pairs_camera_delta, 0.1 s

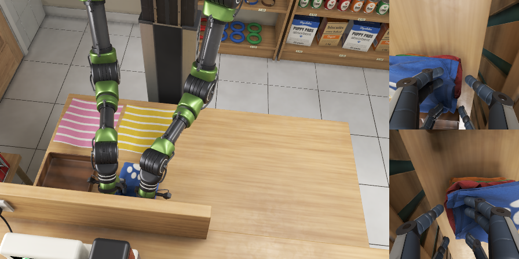R -286 256 1341, 11 53 84, 19 -84 51, 38, tips 0 -28 146, 12 27 147, -12 27 147. L -184 274 1331, -16 48 86, -20 84 -51, 40, tips 0 29 145, 12 -28 147, -12 -28 147. Base. Camera 1356, 4 -56 -83

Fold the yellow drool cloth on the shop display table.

R: position x=+0 y=+2 z=-3 rotation rx=-2.6 ry=-0.3 rz=+0.6 grip=+7 thumb thumb_x=+0 thumb_y=-3 thumb_z=+0 index index_x=+0 index_y=+3 index_z=+0 middle middle_x=+0 middle_y=+3 middle_z=+0 | L: position x=+0 y=+3 z=-2 rotation rx=-2.5 ry=-0.8 rz=-0.2 grip=+6 thumb thumb_x=+0 thumb_y=+3 thumb_z=+0 index index_x=+0 index_y=-3 index_z=+0 middle middle_x=+0 middle_y=-3 middle_z=+0 | base forward=+0 left=+0 turn_left=+0.0
